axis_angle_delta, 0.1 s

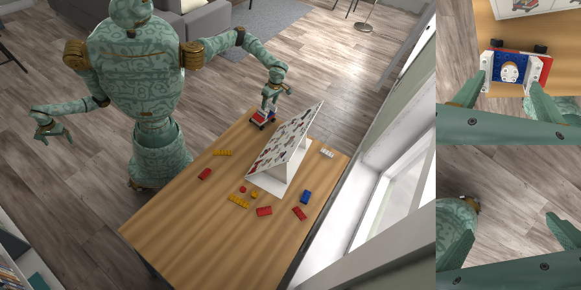R 194 -472 681, 1 0 -100, 5 -100 0, 110. L 127 638 862, 0 0 -100, 52 -85 0, 69. Base. Camera 1102 230 1741, -62 10 -78, 9 99 6

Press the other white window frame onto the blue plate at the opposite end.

right position: 0.0 0.0 0.0
left position: 0.1 -0.2 -0.2; rotation: 0.20 0.09 0.98 5.1
base: 0.0 0.0 0.0
